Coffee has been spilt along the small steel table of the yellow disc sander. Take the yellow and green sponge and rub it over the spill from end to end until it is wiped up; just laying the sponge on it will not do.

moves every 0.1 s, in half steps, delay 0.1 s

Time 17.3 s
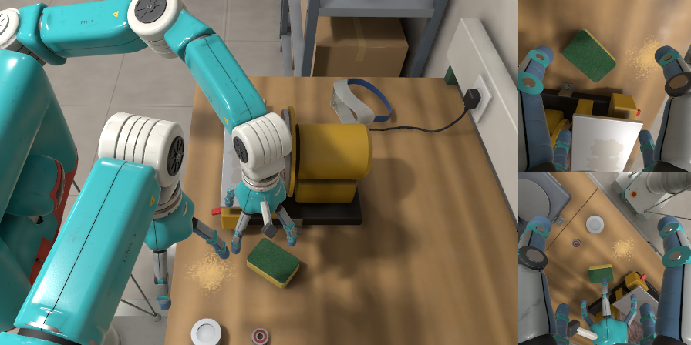C550 R473640330500600500501500600126t500427623i572500623m500572623r428500623e449600263 L504676366500600500440500420125t500570623i570500623m500431623r431500623e463611424

done
